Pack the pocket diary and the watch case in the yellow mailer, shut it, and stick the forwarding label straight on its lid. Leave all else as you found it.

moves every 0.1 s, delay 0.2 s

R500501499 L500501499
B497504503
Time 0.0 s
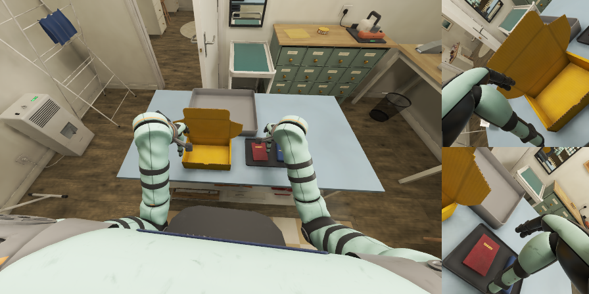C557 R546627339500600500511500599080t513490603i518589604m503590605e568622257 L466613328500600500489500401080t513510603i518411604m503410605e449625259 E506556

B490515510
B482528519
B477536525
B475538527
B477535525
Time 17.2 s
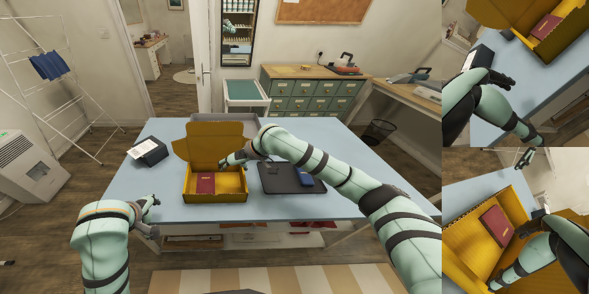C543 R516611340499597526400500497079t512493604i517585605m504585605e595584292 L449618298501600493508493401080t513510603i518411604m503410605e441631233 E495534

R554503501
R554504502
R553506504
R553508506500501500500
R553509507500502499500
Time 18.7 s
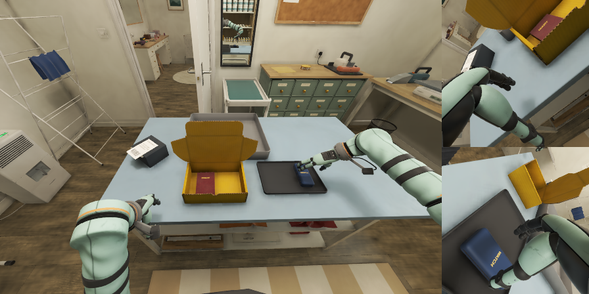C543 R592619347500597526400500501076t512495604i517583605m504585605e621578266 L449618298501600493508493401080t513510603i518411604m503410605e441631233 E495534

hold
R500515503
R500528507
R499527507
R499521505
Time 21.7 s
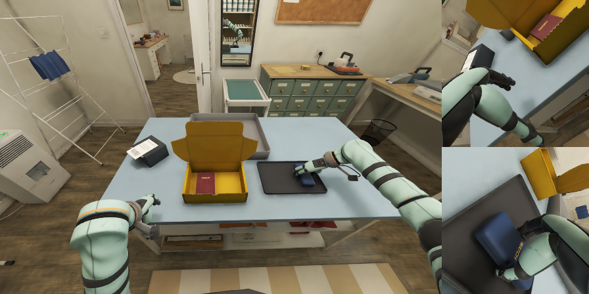C543 R592634351500597525400500501047t513510604i518570606m504570606e615586271 L449618298501600493508493401080t513510603i518411604m503410605e441631233 E495534

Rt502529493i499482497
R499492499t502526494i499483497m500492498 L499497505503500500500t500497501i500502501m500501500
R498477499t502524495i499485498m500492499 L499488515509501501500t500488503i500508502m500504501
R492470497t502521496i500486498m500493499 L498482522512502501500t500496501i500504501m500505500e464492525
R480473494t501518497i500488499m500494499 L497480524513503500500t500489502i500507502m500505500e456488528
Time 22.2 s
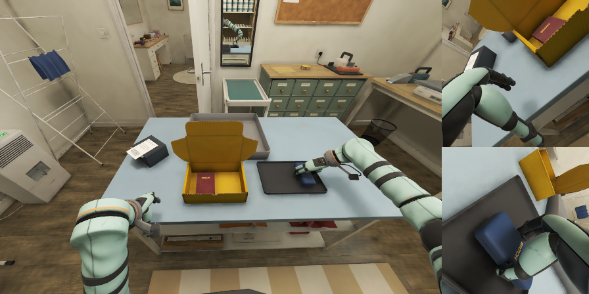C543 R592631351500597525400500501046t513511604i517569605m504570605e616585271 L449616300500600497508497400080t513509604i518412605m503411605e440631234 E495534

R468479492500499500500t501516498i500489499m500495499 L498480524512503500500t500501499i500500499m500500499e465486526
R458485489t501515498i500490499 L499479523512502500500t500501500i500501500m500500499e478487525
R453488488500499501500t501514498i500491499 L500476522510501500500t500493501i500505501m500503500e490488526
R451490487500498501500t501516498i499490499 L502475521507501500500t500501499i500495498m500503500
R450489487t501520497i499487499m500494499 L504471520504501500500t500500499i500498498m500506501
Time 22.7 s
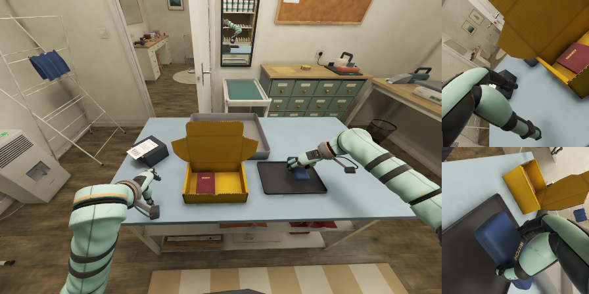C543 R577619347501597526400501500047t513510604i518570605m504570605e619580269 L449604314499598519504519402072t513503605i518421607m503415605e421625247 E495534

R450489487t501523496i499485498m500493499 L505469518t500502498i500501498m500505500e516481541
R450490489500499500500t501524496m500492499 L506468517500500500500t500498499i500505498m500505500e510475543
R449493491500498500500 L506467517499500500500t500496500i500501499m500505500e509470542
R449496493t501523496 L507465517t500495500i500504500m500505500e487459542
R448498496t501522496i500485498 L507465517499501500500t500495500i500505500m500505500e465447540
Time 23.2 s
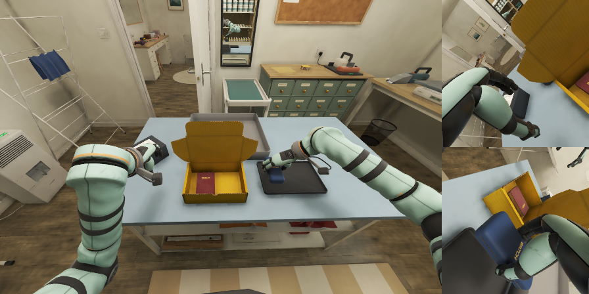C543 R549614341500597526400501498046t513511605i517570605m504570605e615580274 L452587326499597522503523403063t513499604i518424605m504423605e426616266 E495534

R448500498500500501500 L505466516498500500500t500495500m500505500e463442535
R448500499t501521496i500486498m500493498 L505466516498500499500t500495500i500505500m500505500e472441529
R448501499 L506466516498500499500t500495500i500505500m500505500e482444523
R449501499t501520497m500493499 L507466516t500496500i500505500m500504500e490447518
R461500498 L506473511499501499500t500496500m500502500e496461512
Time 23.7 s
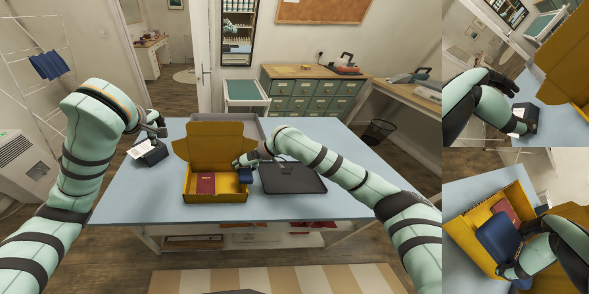C543 R520613340500597525400501497046t513511605i517570605m503570605e602584287 L456567336498598519502519402049t513492604i517430605m504431605e413588285 E495534

R481500498 L502488504t501486498i500509499m500505499e500483505
L501498499t500499500i500501500m500501500
Lt500502500
Lt499505501
hold
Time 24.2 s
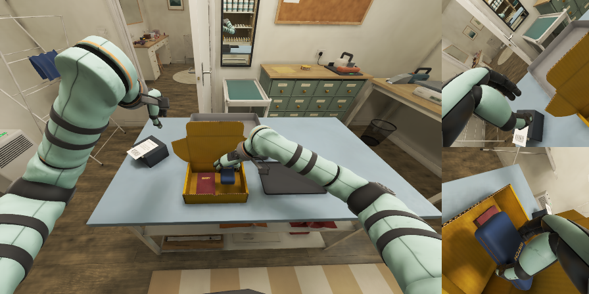C543 R507614340500597525400500497046t513510605i517569605m503569605e590586294 L458558340499599517502517402035t513484604i517437605m504435605e410572291 E495534

L499501499i500499500
R501501499 L499502498
hold
hold
hold
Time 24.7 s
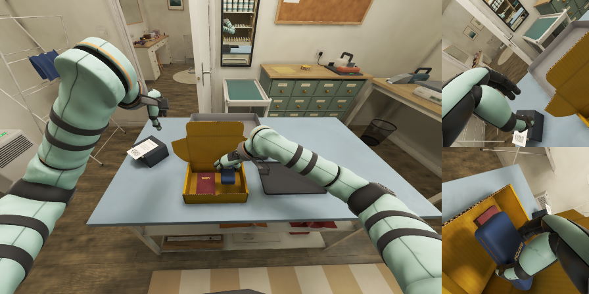C543 R507614340499597525400500497046t513510605i517569605m503569605e590586293 L458559340499598517502517402040t513487605i518435605m504435605e410573290 E495534

R500516499 L514503505t500498500i500501500m500501500e508493506
R500531499 L528506511t500497500i500502500m500502500e515487510
R501536500 L534506514t500494499i500504500e517484511
R501534499 L534505514t500498500i500502500m500502500e521487510
R500525498 L533506514t500495500i500503500m500502500
R499516498 L533506513t501489498i500507499m500504499
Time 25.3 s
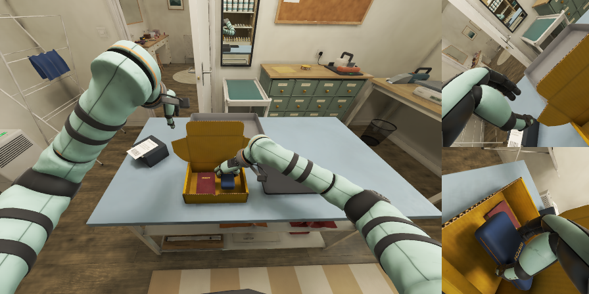C543 R508624341499597525400500497046t513510605i517569605m503569605e589592290 L468560345499599517502517401035t513484605i518436605m504436605e415568293 E495534

R499512498 L533506513t500498500i500501500m500501500
R500510499t500516498i500491499m500495499 L533506514t500494499i500504500m500503500
R500506499t500505500i500497500m500498500 L534506514t499504501i500499501m500501501
Rt500499500i500501500m500501500 L531506512i500499500m500501500
Rt500499500i500501500m500501500 L518503506
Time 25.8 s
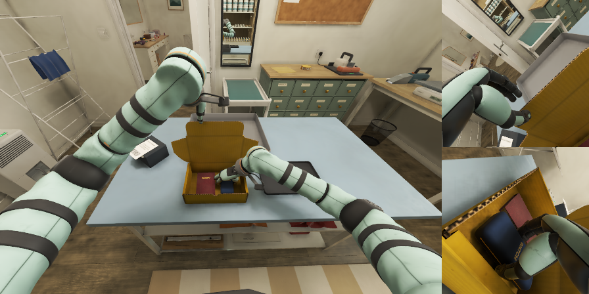C543 R507634340499597525400500497047t513510605i517569605m503569605e588597288 L486564353499599517502517401024t513477604i518441605m504439605e430566298 E495534

Rt500499500i500502500m500502500 L506501501t500502500
Rt500498500i500502500m500502500
Rt500494500i500505500m500505500
hold
hold
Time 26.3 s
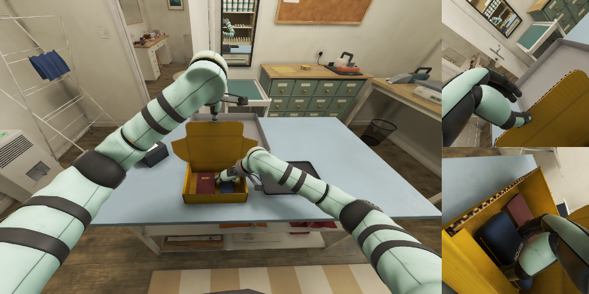C543 R507635340499597525400500497052t512507605i517572605m503572605e588597288 L495565357499599517502517402028t512481605i518440605m504440605e437564299 E495534

Rt500499500
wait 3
L499500498
hold
R499500499
hold
hold
R499479499 L498510499t500498500i500502500m500502500
R500458499 L498520499t501496499m500501500
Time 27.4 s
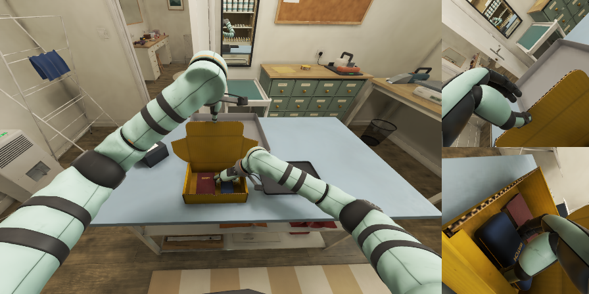C543 R507635340499597525400500497061t512502605i517576605m503576605e588597288 L495565357499598517502517402028t512481604i518440605m504440605e437564299 E495534

R501454499501499500500t501503500i500497500m500499500 L499524498t501485496i500508498m500504499
R504457499501497501500t500501500i500498500m500498500 L499523498t500496500i500504500m500504500
R513466500503493502500t500503500i500496500e511484503 L499513499m500504500
R521476500506489503500t501512500i500491500m500495500 L499504498501500500500t500502502i500501501m500504501
R526482500508487503500t500501500i500499500m500499500 L500502495508500500500t500499501i500503501m500504501
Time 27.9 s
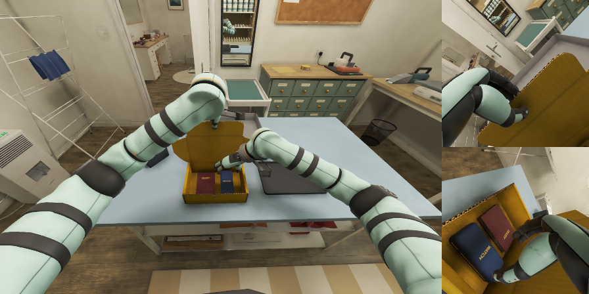C543 R509613341497596528400499494058t513504605i517574605m503575605e591587292 L495575357499598517502517402015t513472603i518446605m504445605e436570297 E495534

R528484500509485504500t500508500i500494500m500495500 L500502492515500500500t500497500i500504500m500505500
R529485500509485504500t500498500i500502500m500499500 L499502490517500500500t500495500i500505500m500506500
R529486500509485504500t500500499i500499500m500498500 L499503490517500501500i500506500m500506500
R528486501509485504500i500501500m500499500 L499504491517499501500t500496500i500505500m500506500
R527486503509485504500t500501500i500498500m500497500 L499505492518500500500t500496500i500506500m500502499
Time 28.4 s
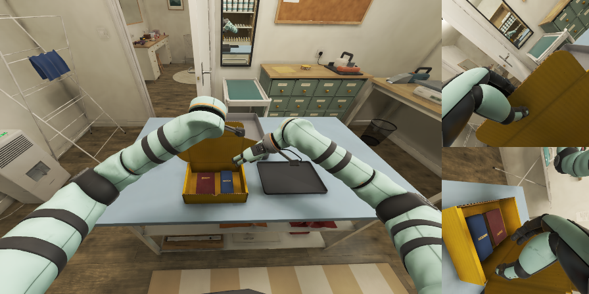C543 R524603341482590540406495467046t513510605i517569605m503571605e602584286 L495575355499592538502538408007t513471604i518450606m504451606e431575296 E495534

R523486507509485503500t500504500i500497500m500498500 L500506492518500500500m500500499
R518486511508485503500t500512499i500492499m500496499 L499508492517500501500t501488496i499510496m500505498e490505496
R513485517508485504500t500502500i500499500m500499500 L499510493517500501500t503476489i499518491m500509496e490504496
R509485522509485504500t500510498i500493499m500495499 L499511494517500501500t505468482i498522487m500511494e492506496
R505485525509485503500t500498500i500500501m500498500 L498513495517500501500t505470483i500519489m501511494e493507496
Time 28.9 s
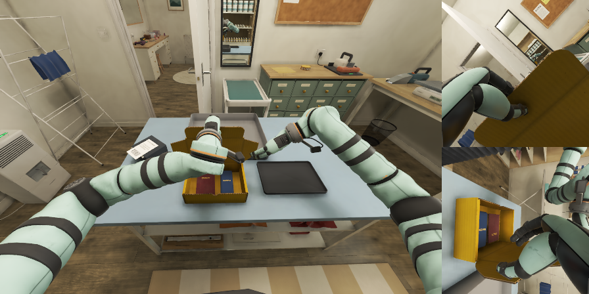C543 R536594346462580546420497440036t513516604i517564605m503567605e607582283 L495577352498574567502567426000t512468605i517455606m504456605e425581293 E495534

R502485524509487503500t500503500i500498500 L498516495518500500500t505472484e494507495
R500491515506492502500t500496501i500502500m500499500 L499519495518500500500t504474485i499521489m503513493e496508495
L499521496517500501500t504475485i498521489m499513493e498509495
Rm500499500 L500523499517500501500e500509496
L499524501517500501500e502509496
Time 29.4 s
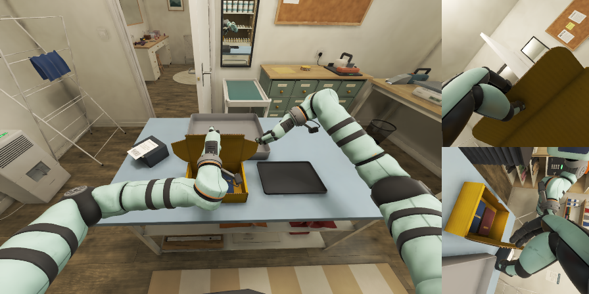C543 R539586357446570546436502423033t513517604i517562605m503564605e600577292 L495581348498547588501588453000t513462602i518453605m503453606e422586290 E495534

L500523502516500501500e505509497
L500521503516500500500e507509497
L499521504516500500500e510509497
L499520505514500501500
L500516505507500501500
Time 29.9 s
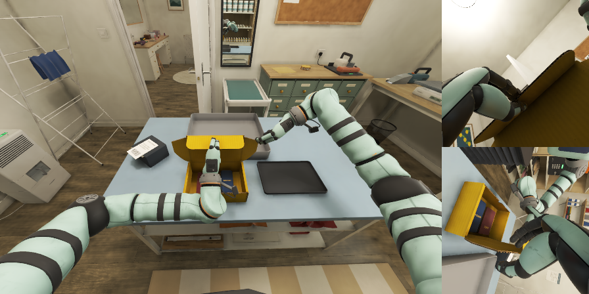C543 R539586357447571547435502424035t513516604i517563605m503564605e600577292 L495588348498513599501599487000t514465603i519454605m508452606e424592288 E495534

L500511504498500501500t502480489i498517492m496512494
L500503501489500500500t500493498i499506498m498504499
L499495498482499500500t500501500i501500500m501500500
L498489496480499500500t501502500
L499486495481500500500t501500500
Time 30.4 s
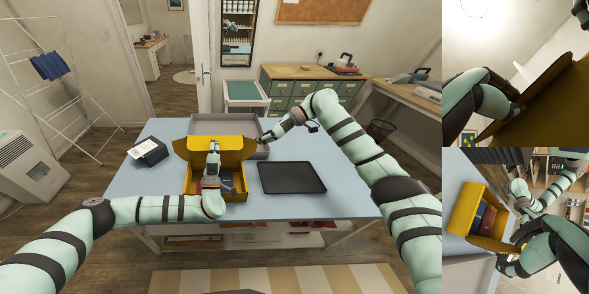C543 R538587357447571547435502424035t513516604i517563605m503564605e599577292 L495590349498509600500600491001t513464603i517451606m506450607e425594287 E495534

L499485495482500500500t501501500i500502499m501501499e495488505
L499485495482500499500t500504500i500499499m500498499e497489505
L495485493481500499500t499510501i500492499m499493499e496493503
L489485490480500500500t499505501i499496500m497498500e493495500
L481485487481501501500t499509501i499494500m498496500e486495498
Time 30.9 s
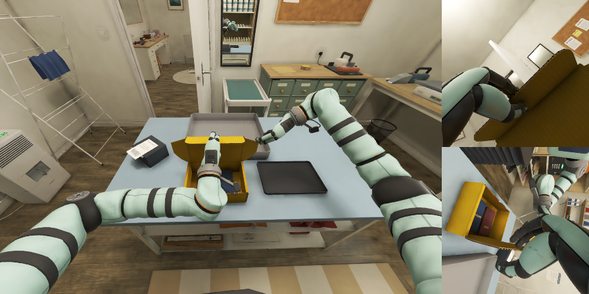C543 R539586357447571547435502424035t513516604i517563605m503564605e600577291 L495583345498544590501590456006t514468603i519450605m508448606e421589288 E495534

L474487486483504503500t499505500i499498500m497499499e476490496
L472492489491511509500t499508500i500494500m498495499
L474496493500519513500t500503500i500499500m498498500
L475499496504523515500t500504500i500497500m499496500
L474501497506525517500i500498500
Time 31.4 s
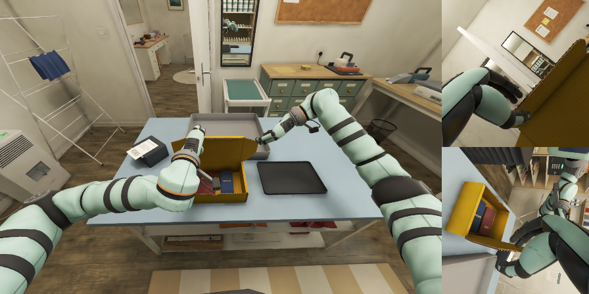C543 R538587357447571547435502424035t513516604i517563605m503564605e600577292 L483577339502566575485575435024t513479604i518442605m504442605e409584286 E495534

L474501498506527517500t500503500i500497500
L475501498506527517500m500498500
L476502499506527517500m500499500
L476503502506527517500t500501500i500499500m500499500
L477504505506527517500
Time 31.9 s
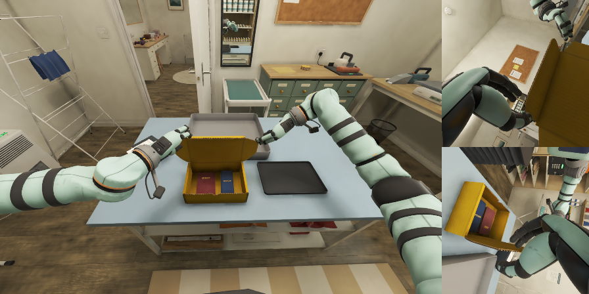C543 R539587357447571547435502424035t513516604i517563605m503564605e600577292 L471576338519560577436568463030t513482604i518439605m504439605e380559270 E495534

L479506506506527517500t500501500i500499500m500499500
L481508509506526517500
L482510512506526518500t500501500i500499500m500499500e506497510
L484511514506526518500e510500517
L486511516506526518500t500501500e516498525
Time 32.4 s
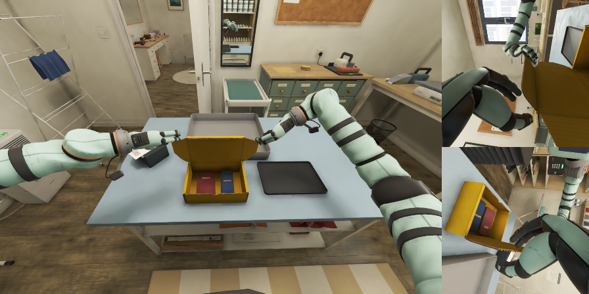C543 R539587357447571547435502424035t513516604i517563605m503564605e600577292 L460578341538560570411544511033t513483604i518438605m504438605e374550261 E495534

L488512518506526517500
L490512518506526517500t500502500i500499500m500499500
L490512518506525518500
L491511517506523517500
L495508510503514511500
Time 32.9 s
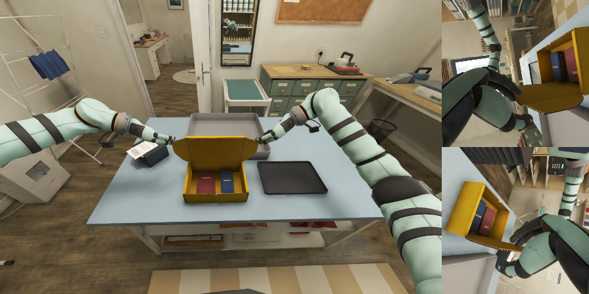C543 R539586356447571547435502424035t513516604i517563605m503564605e600577291 L454584350550566556420511559035t512484604i518437605m504437605e383550273 E495534

L498504503501504505500
hold
L500501498500500501500
hold
L500501499
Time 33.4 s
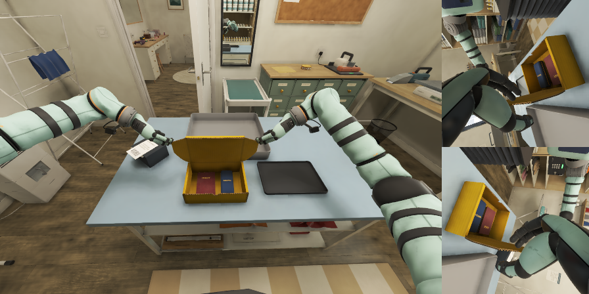C543 R539586356447571547435502424035t513516604i517563605m503564605e600577291 L451586354551570550431498573036t512485604i518436605m504436605e392548282 E495534

hold
hold
R495506499 L505506499t500499500i500501500m500501500
R491513499499500500500t500501500i500499500m500499500 L509513499m500501500
R491515499t500505499i500498500 L510515499500499500500t501495500i500503500m500502500
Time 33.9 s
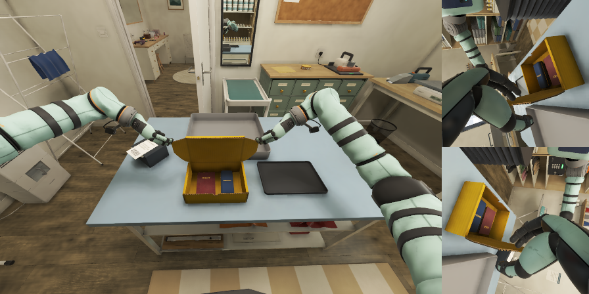C543 R538587356447571547435502424035t513516604i517563605m503564605e600577291 L452587354550571550431498573036t512485604i518436605m504436605e392548282 E495534

R490515499t500502500i500499500 L510515499t500498500m500502500
R490515499t500504500i500496500m500496500 L510515499t500496500i500505500m500505500
R491513499499500499500t500503500 L509513498t500497500i500505500m500505500
R495508499t500504500i500496500m500496500 L506508498t500497500i500505500m500505500
Rt500503500i500496500m500496500 Lt500497500i500505500m500505500
